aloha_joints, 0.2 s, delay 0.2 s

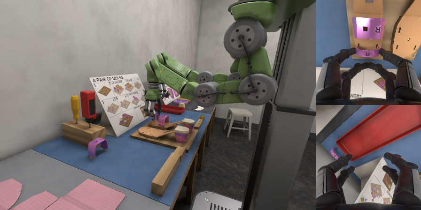R joints -1 0 77 41 125 141 -24, 575 -188 119, 14 0 -99, -86 49 -12, 75, tips 18 -46 146, 18 45 146, -18 45 146, -18 -45 146. L joints -15 -22 85 51 62 -150 -12, 465 95 66, 0 1 -100, -1 100 1, 49, tips 18 31 146, 18 -35 146, -18 -5 139, -18 5 140. Torso joints 644. Base. Camera 107 835 347, 39 -88 -26, -91 -42 4
[-0.262, -0.385, 1.483, 0.883, 1.075, -2.621, -0.215, 0.39, 0.018, 0.031, 0.146, 0.018, -0.035, 0.146, -0.018, -0.005, 0.139, -0.018, 0.005, 0.140, -0.021, -0.008, 1.343, 0.724, 2.183, 2.464, -0.423, 0.59, 0.018, -0.046, 0.146, 0.018, 0.045, 0.146, -0.018, 0.045, 0.146, -0.018, -0.045, 0.146, 0.644, 0.000, 0.000, 0.000]

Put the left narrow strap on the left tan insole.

[-0.266, -0.388, 1.478, 0.885, 1.061, -2.600, -0.233, 0.27, 0.018, -0.005, 0.131, 0.018, 0.017, 0.122, -0.018, 0.019, 0.125, -0.018, -0.018, 0.125, 0.067, 0.454, 0.841, 0.642, 2.393, 2.167, 0.324, 0.59, 0.018, -0.046, 0.146, 0.018, 0.046, 0.146, -0.018, 0.045, 0.146, -0.018, -0.044, 0.146, 0.645, 0.000, 0.000, 0.000]
